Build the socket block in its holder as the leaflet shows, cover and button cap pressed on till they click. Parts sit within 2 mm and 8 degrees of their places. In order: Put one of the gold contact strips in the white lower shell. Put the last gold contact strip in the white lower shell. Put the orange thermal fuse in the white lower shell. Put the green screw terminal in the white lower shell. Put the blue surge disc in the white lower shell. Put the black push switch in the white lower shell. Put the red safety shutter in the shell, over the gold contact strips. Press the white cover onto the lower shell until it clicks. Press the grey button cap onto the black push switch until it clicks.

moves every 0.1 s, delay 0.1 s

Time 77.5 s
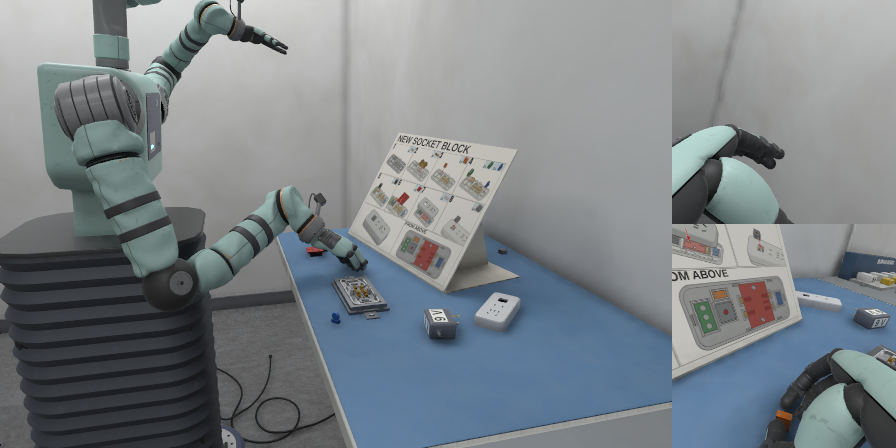C516 R509591485542582539568500427006t514526590i515553592m506536563e430577429 L456468604590542489491493401081t513510603i518411604m503411605e362483625

hold
Ri500495500
Rt500502500i500495500
Rt500502500i501495500
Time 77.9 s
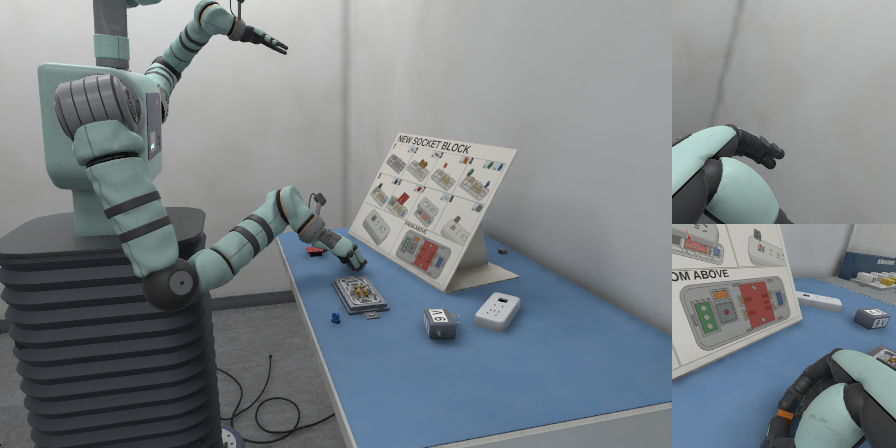C516 R509591485542582539568500427000t514530590i515548592m506536563e430577429 L456468605590542489491493401081t513510603i518411604m503411605e362483625

Rt500501500i500497499
Rt500501499m500500499
Rt501503498i501497497m500500498
Rt501505497i501495497m500500497
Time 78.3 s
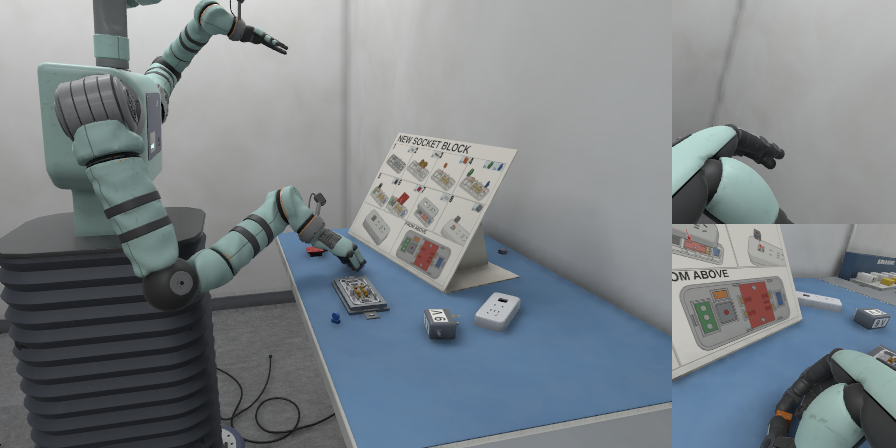C516 R509591485542582539568500427000t514530591i516545592m506536563e430577429 L456468605590542489491493401081t513510603i518411604m503411605e362483625

hold
R499496499t501506498i501495498m500500497
R499493499m500500497
R499490499i501494497
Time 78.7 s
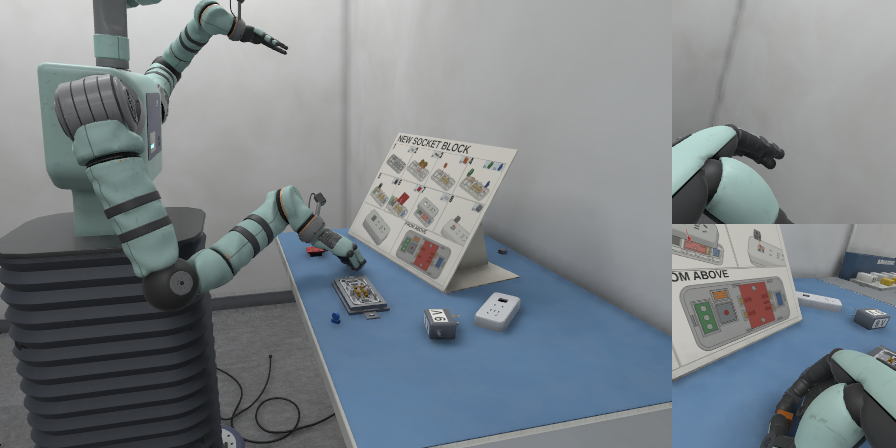C516 R509591485542582539568500427000t515531590i516544591m506537559e430577429 L456468605590542489491493401081t513510603i518411604m503411605e362483625

R500488498m500500497
R500485499
R499485500
R499490499m500500498e503499502
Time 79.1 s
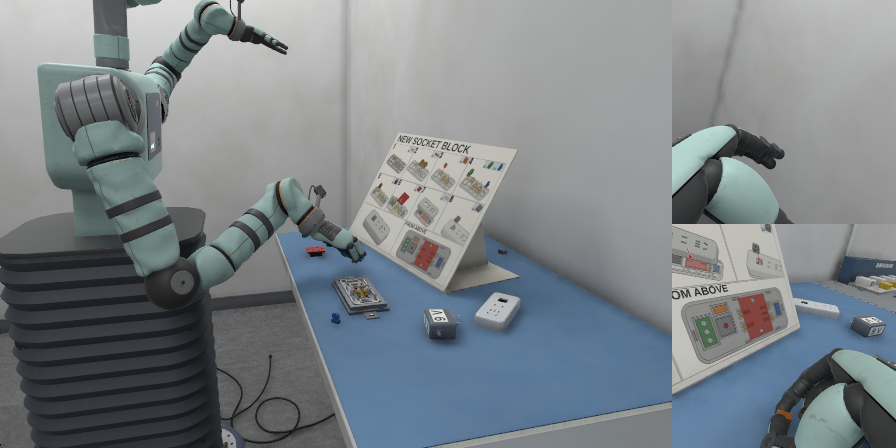C516 R509586485542582539569500427000t515531590i516545592m506537556e430577431 L456468605590542489491493401081t513510603i518411604m503411605e362483625

hold
hold
Rm500501498
R500499498
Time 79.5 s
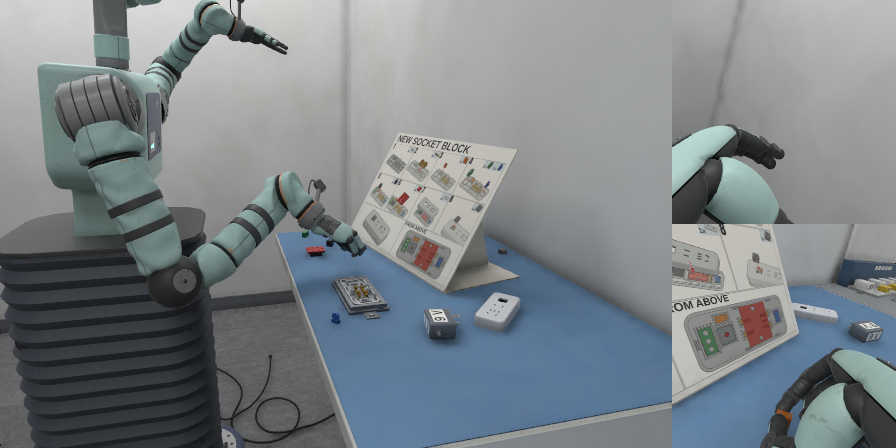C516 R509583485542582539568500427000t515531590i516545592m506537554e431577431 L456468605590542489491493401081t513510603i518411604m503411605e362483625

R500497495500497500500
R500494492500493500500
R500495488500489500500
R501496484501486500500
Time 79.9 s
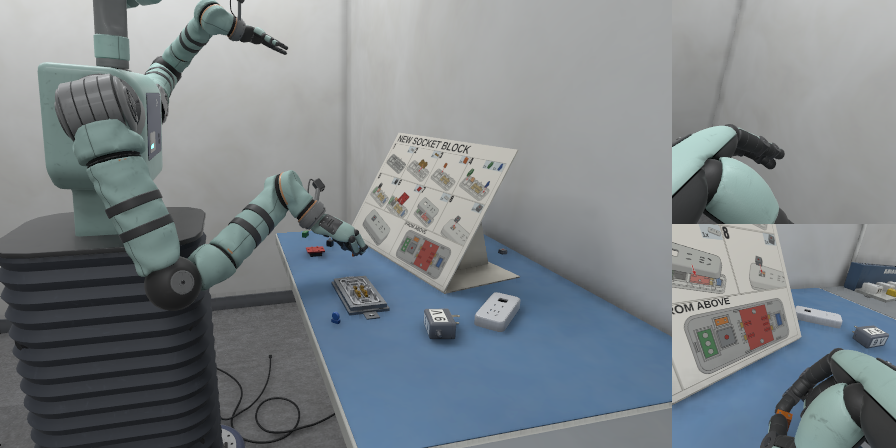C516 R510582483539582542574500432000t515531590i516545592m506538553e431576428 L456468605590542488491493401081t513510603i518411604m503411605e362483625

R502497483501484500500e506486458
R502498483500483500500
R501498483500483500500
R501498484500483500500
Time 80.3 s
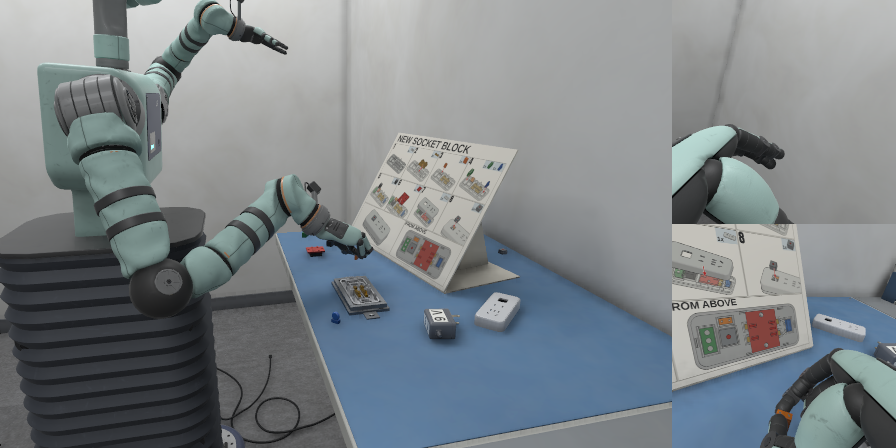C516 R510582476527582550588500452000t515531590i516545592m506538552e434571411 L456468604590542488490493401081t513510603i518411604m503411605e362483625

R501498485500483500500
R502499484501484500500
R502499484501484500500
R501499484500483500500e504471471
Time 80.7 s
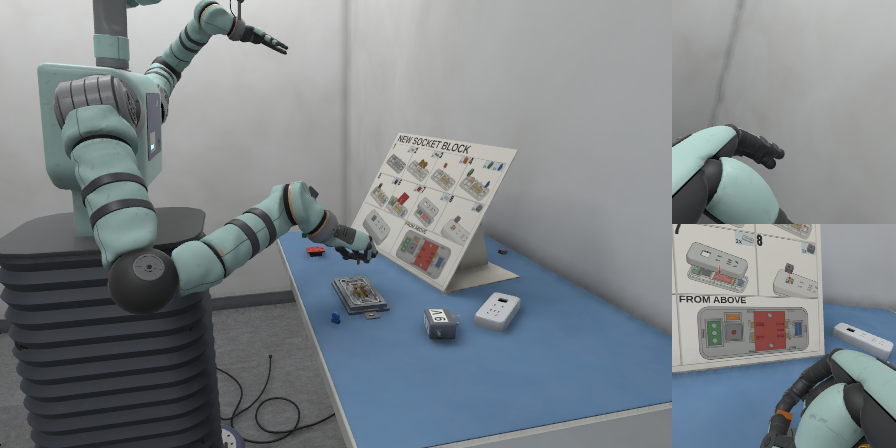C516 R511582469513582556597500476000t515531590i516545592m506538552e435561396 L456468604590542488490493401081t513510603i518411604m503411605e362483625

R501500484500483500500e505469473
R502501484501484500500
R501502485500485500500
R501503485500486500500
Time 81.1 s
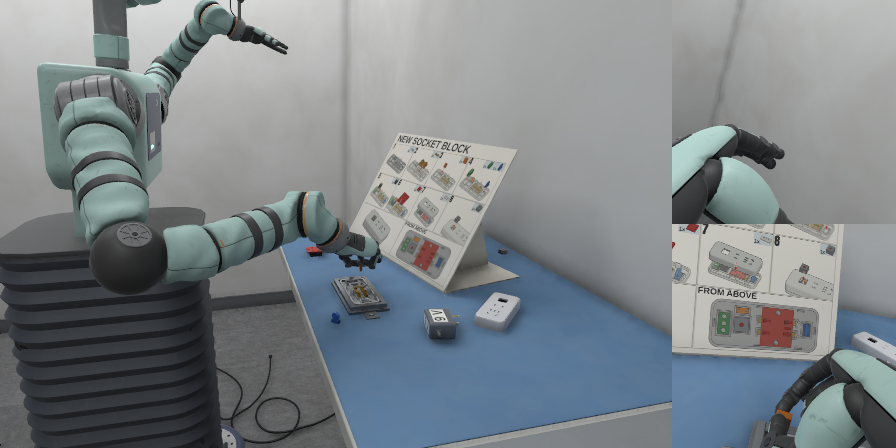C516 R512583463499582558600500501000t515531590i516545592m506538552e437549384 L456468604590542489491493401081t513510603i518411604m503411605e362483625

R501507488500491500500
R501509492500496500500
R500506497500498500500
R499501499
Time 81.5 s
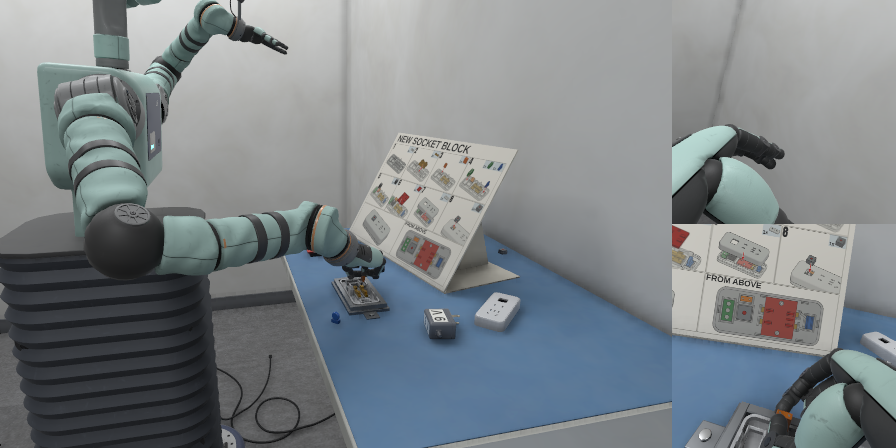C516 R512586458492582557599500513000t515531590i516545592m506538552e438542380 L456468604590542489491493401081t513510603i518411604m503411605e362483625

hold
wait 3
R499499501
hold
hold
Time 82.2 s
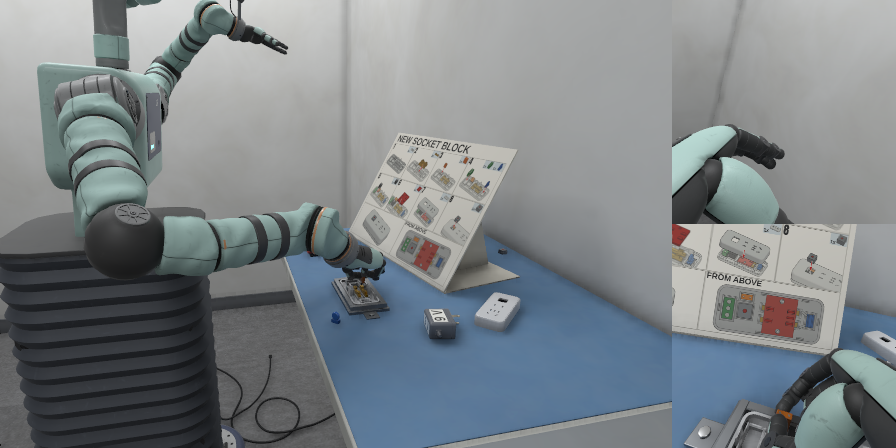C516 R512587458492582557599500513000t515531590i516545592m506538552e438542380 L456468604590542489491493401081t513510603i518411604m503411605e362483625

R499498500
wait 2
R498499500
R498500500
R498501500
R499501500
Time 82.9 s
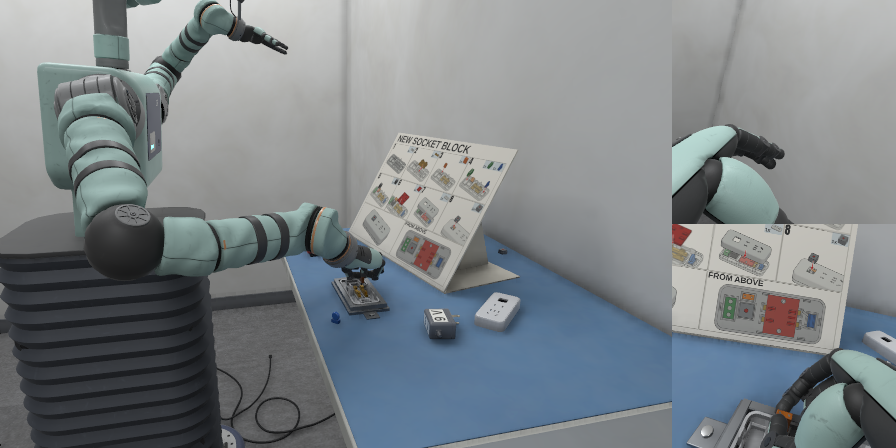C516 R512587459492582557599500513000t515531590i516545592m506538552e438542380 L456468604590542489491493401081t513510603i518411604m503411605e362483625

R499501500
hold
hold
R499499500
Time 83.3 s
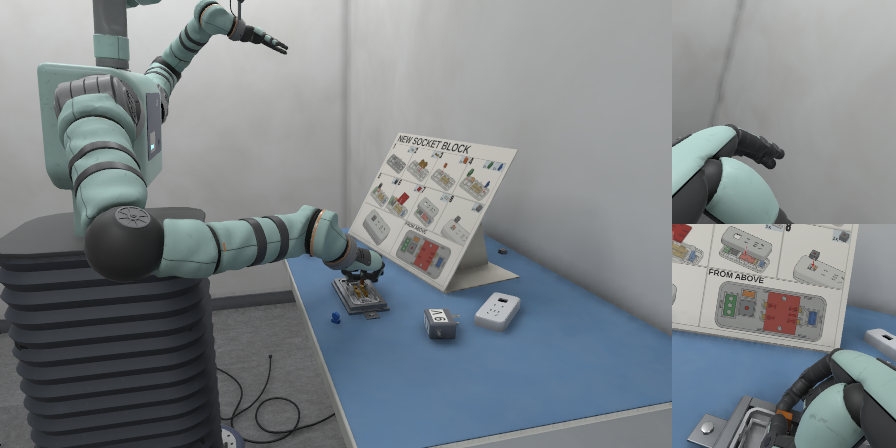C516 R512588459492582557599500513000t515531590i516545592m506538552e438543381 L456468604590542489491493401081t513510603i518411604m503411605e362483625

hold
hold
Rt500503499i500497499
Rt500500499i500499500
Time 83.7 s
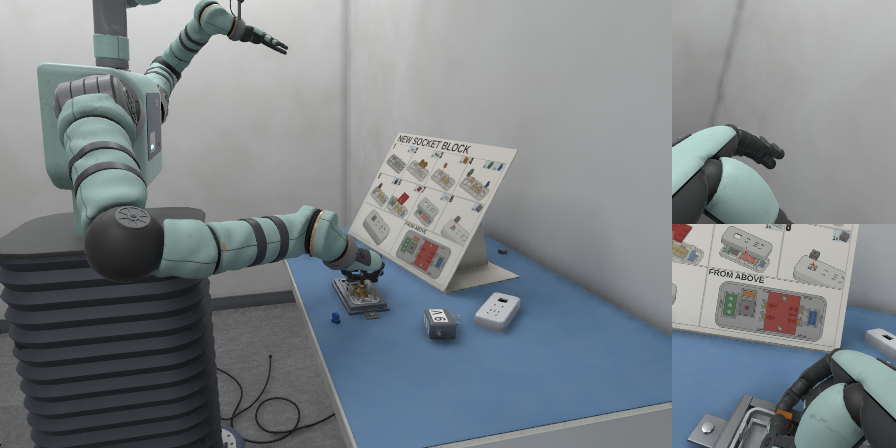C516 R512588459492582557599500513000t515531590i516545592m506538552e438543381 L456468604590542489491493401081t513510603i518411604m503411605e362483625

Rt500499500i500501500
Rt500498500i500502500
Rt500498500i500503499
Rt500497500i500503500
Rt500496500i499506500m500499504
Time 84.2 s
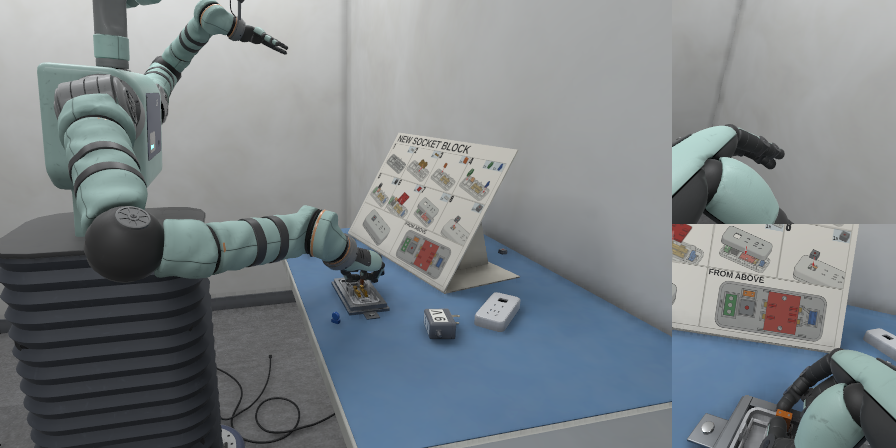C516 R512588459492582557599500513001t515528590i516547592m506538552e438543381 L456468604590542489491493401081t513510603i518411604m503411605e362483625

Rt500498500i499505500m500500505
Rm499500506
Rm499500505
R499497500496500499500m500500504
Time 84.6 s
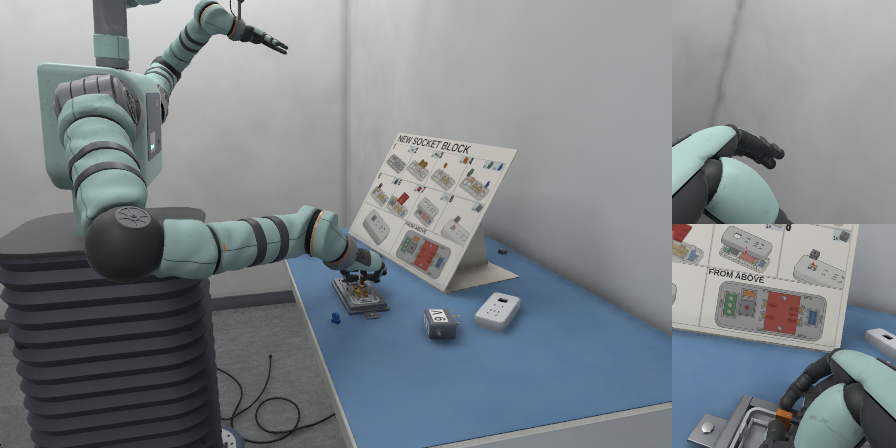C516 R512588459492582557599500513006t515526590i515552592m505537558e438543381 L456468604590542489491493401081t513510603i518411604m503411605e362483625

R499494500490500499500m500500502
R499493499486500499500m500500502
R500492499484500498500
R500493499484500498500t500505500i501495500m500500502
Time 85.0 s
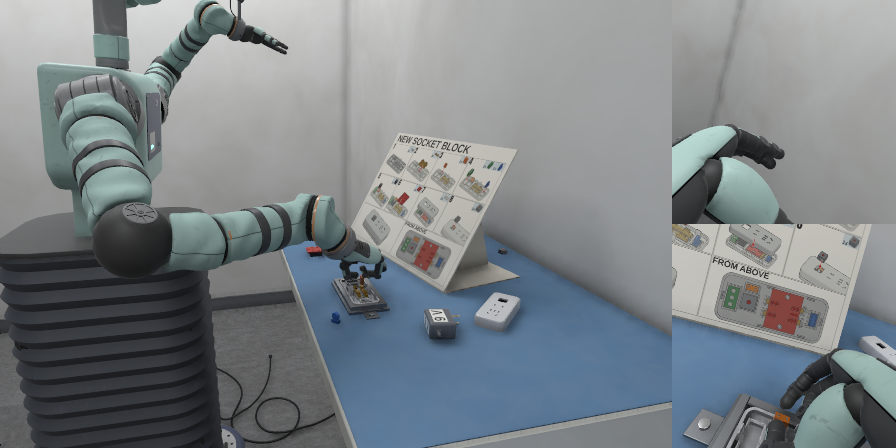C516 R512586458494590543599500513006t515526590i515553592m505537561e440542381 L456468604590542489491493401081t513510603i518411604m503411605e362483625

R500495499484500498500t500504500
R499497500485500498500t500504500i501495500
R499498500485500498500t500502500i500495500
R499498500484500499500t500502500i500495499
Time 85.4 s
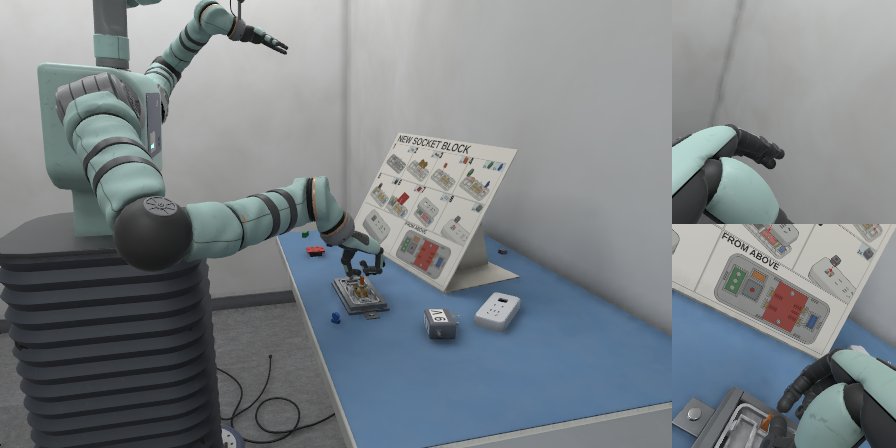C516 R512585457498598521599500513000t515530590i516548592m505537562e445541384 L456468604590542489491493401081t513510603i518411604m503411605e362483625

R499498501484500499500t500503500i500495499
R499498501488500499500t500503500
R499498500494500499500t500504500
Rt500504500i500499500
